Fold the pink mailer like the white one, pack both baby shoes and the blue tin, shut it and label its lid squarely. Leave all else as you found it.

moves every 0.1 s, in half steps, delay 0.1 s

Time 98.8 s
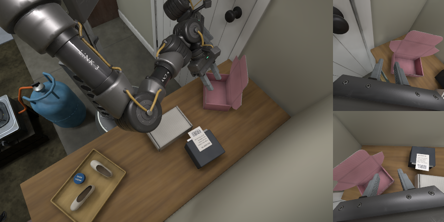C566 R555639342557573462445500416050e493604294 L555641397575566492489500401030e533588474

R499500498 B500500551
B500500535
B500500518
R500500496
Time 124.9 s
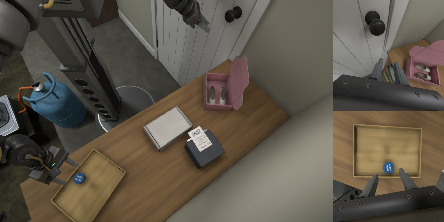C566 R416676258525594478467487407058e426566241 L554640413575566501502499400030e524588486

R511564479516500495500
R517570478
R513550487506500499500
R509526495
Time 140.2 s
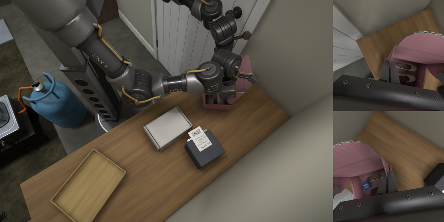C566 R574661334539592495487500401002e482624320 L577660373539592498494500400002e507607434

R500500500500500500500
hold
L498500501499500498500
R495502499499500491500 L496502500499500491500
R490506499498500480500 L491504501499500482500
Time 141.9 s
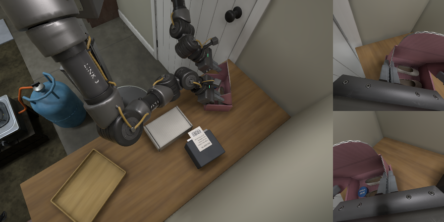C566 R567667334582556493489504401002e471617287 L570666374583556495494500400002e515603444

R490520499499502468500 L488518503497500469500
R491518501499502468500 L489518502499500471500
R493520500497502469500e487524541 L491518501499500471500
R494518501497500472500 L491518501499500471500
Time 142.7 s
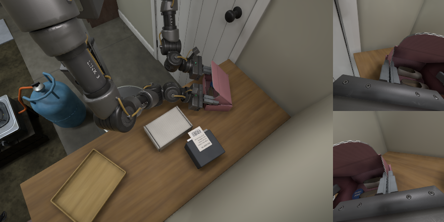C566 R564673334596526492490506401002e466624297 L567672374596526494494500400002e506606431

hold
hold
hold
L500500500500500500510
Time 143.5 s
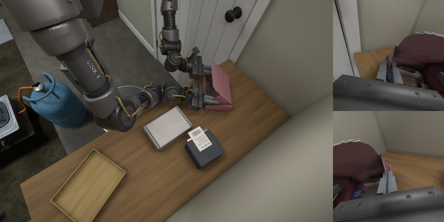C566 R564673334596526491490505401002e466624297 L567672374596526494494501400012e506606431

L440482501500498523500
L417462501502502534500
L421442501502508534500
L441424496503518528496
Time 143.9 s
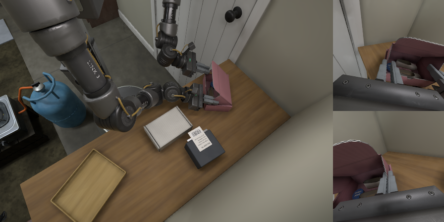C566 R564673334596526491489505401002e466624297 L554665374590543493492500400012e516600437

L460408492504530521500
L472398489505538516488
L478396487505540516500
L502418485504530514500
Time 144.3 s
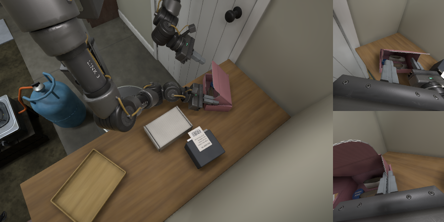C566 R564673334596526491490506401002e466624297 L546647372579555475470500405000e527589450

L545454482502518511500e455572588
L571498485502508508500e435586555
L556546492e451560520
L525572494e478526495
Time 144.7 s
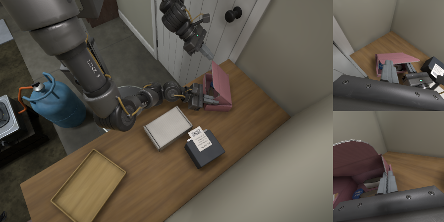C566 R564673334596526491489505401002e466624297 L556644369573561470462500407000e517602462

L503568498497500495500e498504485
R499500503 L502550499497500490500
L504542500494500487500
L512530497494502487500
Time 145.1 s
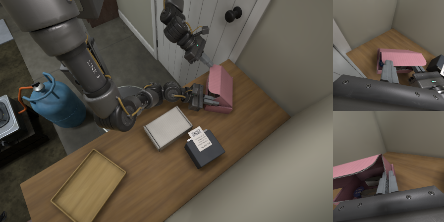C566 R564673333596526490488505401004e466624297 L556655369576556469462500407000e517602458

L526504496
R497500507500496500490 L535480495
L526480496
hold
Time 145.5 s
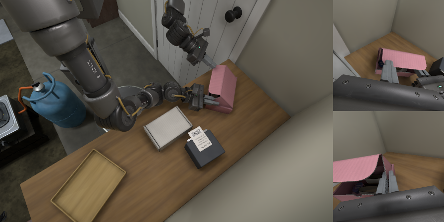C566 R564673333596526490488505401005e466624298 L561654369578553468462500408000e518601458

hold
hold
hold
hold
L498494501
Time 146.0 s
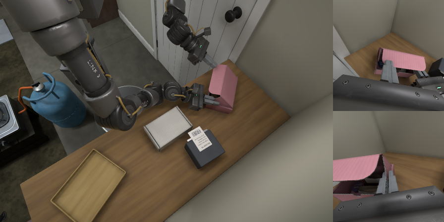C566 R564673333596526489487505401004e466624298 L561654369578554468461500408000e518601459

L491490505
L488488507
L488490507
L488490507
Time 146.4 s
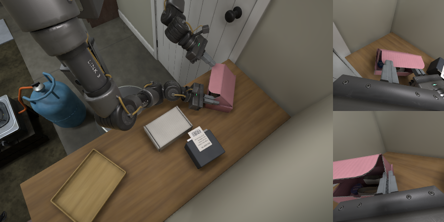C566 R564673334596526489488504401002e466624298 L558652369578554467461500408000e519600459

L491490508
L494494506
hold
hold
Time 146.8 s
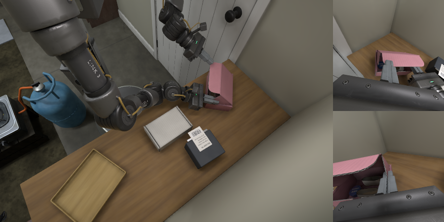C566 R564673334596526490489504401001e466624298 L556650370578553467461500408000e520599459

hold
L499482503
L500466500
L512474486e505492497
L525496468500502500500
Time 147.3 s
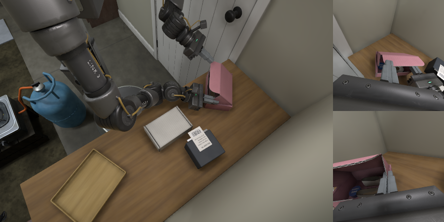C566 R564673334596526491490505401001e466624297 L556646370578553467461500408000e522597459

L533510459
L533512461500502500500
L519508474
L507502489
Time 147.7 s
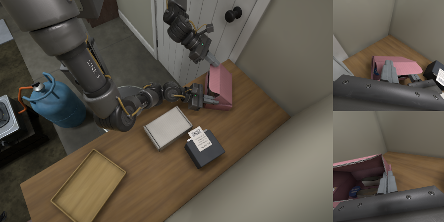C566 R564673334596526492490505401001e466624297 L562648363578553467461500408000e518601455

hold
hold
hold
hold
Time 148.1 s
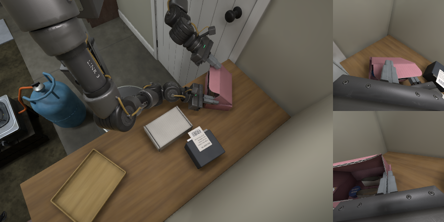C566 R564673334596526492490505401001e466624297 L563648363578553466460500408000e518601455

L507512508500508500500
R500500500503500501510 L513524513500516500500
R500500500501500502506 L511524514
R501500502500500500508 L504514507
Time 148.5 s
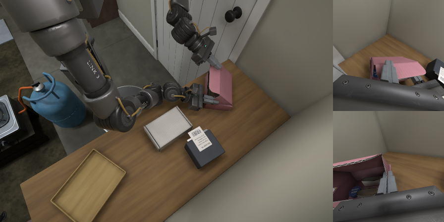C566 R564673334596526492490506401011e466624297 L564651364575553461454500411000e518602460

L497508499500502500500
R501500497500500500509 L496508498
L497508499
R500500500 L497508502
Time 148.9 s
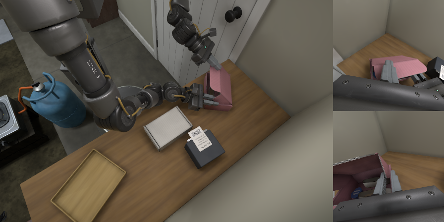C566 R564673334596526492490505401014e466624297 L564653364575553461453500412000e517602460

hold
hold
hold
hold
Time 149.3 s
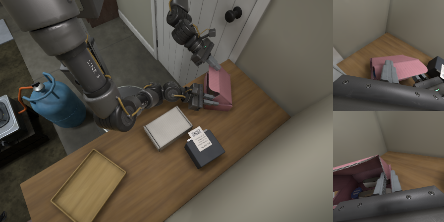C566 R564673334596526492490505401014e466624297 L564653365575553461453500412000e517602460

R477490505500500512500 L498500497500498500500
R452478510497500523500 L498500497
R437472512495500531500 L495500496500496500500
R439474504495500531508 L493502497500496500500
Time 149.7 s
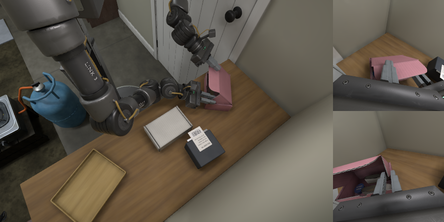C566 R557670336592538491489502401014e463622292 L564653364576553462455500411000e517603458

R456478478498494527500e492468437
R476482449500488523516
R490486429501486521500
R494488424501486521514 L499504498
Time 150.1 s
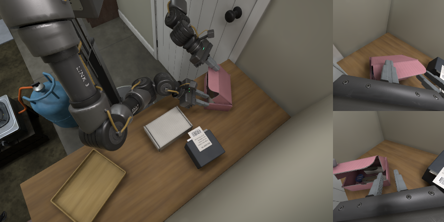C566 R550666328585553496495500400030e461613276 L563654364576553462456500410000e517603457

R510478419502486522500 L482526501
R525466417500488523500 L463554504e485516486
R524472439500494516500 L456580505e473526479
L465584505e467530476
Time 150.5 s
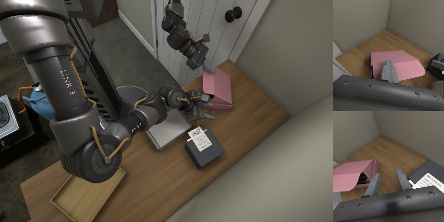C566 R553661313577564502503500400044e464596259 L558662364576553462456500410000e514606455

L480560505e475524485
R503498501500500500515 L489518502
R518490499500506500500 L492462502501500502500
R533484496500512500518 L488424500504500502517
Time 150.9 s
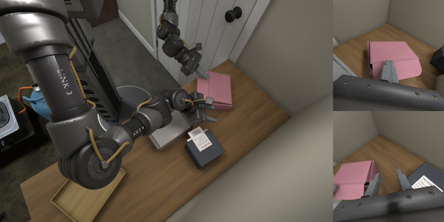C566 R555660313577564501502500400053e465596259 L554668364576553463456500410000e512608454

R533484496499512503500 L487428498513502499500
R525490499500510504500e526498508 L485454495525504494534e529468478
R516494500500506504500 L485476490534504491500
R513496499500506504504 L486482488538504489524
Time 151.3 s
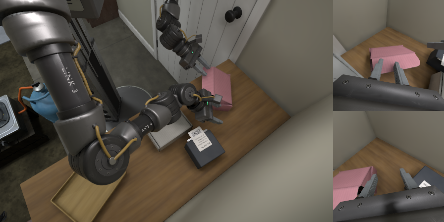C566 R560658313575566496495500400062e469596261 L551657364577556469454514412035e517602452

R511498498500504504500 L487488489538504489500
R513496499500504504504 L485488490538506489524
R513498502500504507500 L486488492538506489500
R513496502500504507500 L485488490538506489524
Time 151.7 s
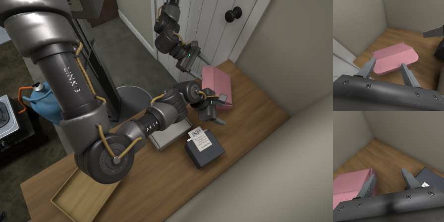C566 R563657312573568494491500400070e472596262 L549654362580556481453540421073e519598443

R512498500501504506500 L487488489536504490500
R511498498500504504500 L487486489534504491500
R506498499 L491490494522502494500
R503498501
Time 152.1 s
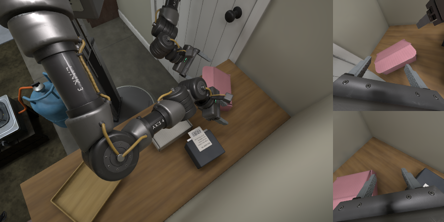C566 R565657312570571492489500401070e474596263 L546652360583555490454559433092e518596435

L499500503502500499500
hold
hold
R500500500 L500500500
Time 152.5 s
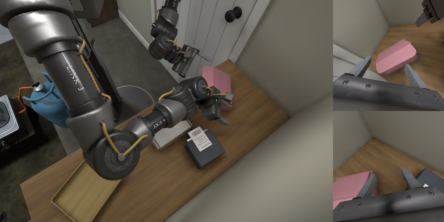C566 R565657312570571492489500401070e474596263 L546652360584554491454559434092e518596435

R506502506501500502508
R530512534503500512500 L503498501
R555522565503500524515
R573528582503500531500 L504496502
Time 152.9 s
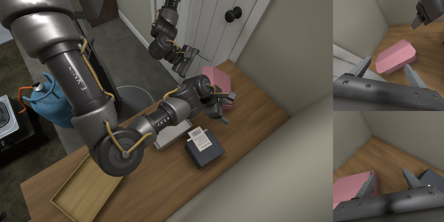C566 R570659318565576493489500401085e481600270 L546652360584554491454559434092e518596435

R574530584503500531507e606524621 L505496501
R572530585504500533500e609508626
R569528582504500533508e606490630 L502496499
R567528583504500533500e605474635 L500496500
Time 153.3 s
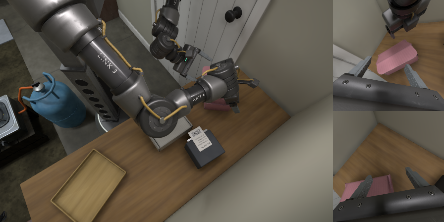C566 R585665334547588495489500401100e502603295 L547651360583554491454559434092e518596435

R558534577503500528500e592460629 L503496501
R528560553502500520500 L508502502
R496582524 L513506499
R471568501 L512508497
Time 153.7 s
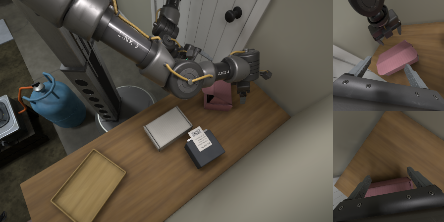C566 R591676346533594497490500401100e513599314 L549651360583554491454559434092e518596435

R467528496499500498500 L509506495
R475506494 L512508497
L516512500
L517524501
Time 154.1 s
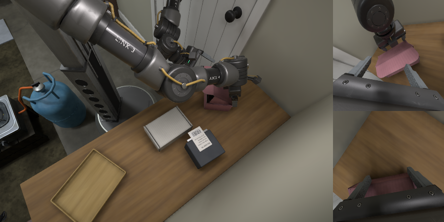C566 R587680346534594497490500401100e510602312 L551653359584554491454559434092e517597435

L514532501
L518536499
R497500499 L524534497
R497500499 L528534497
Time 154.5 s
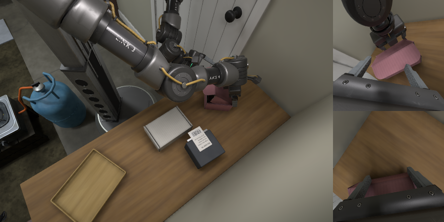C566 R587680346534594496489500401100e510602312 L555660359583554491454559434092e514600435

L531530497500498500500
L521518499
hold
L500500500
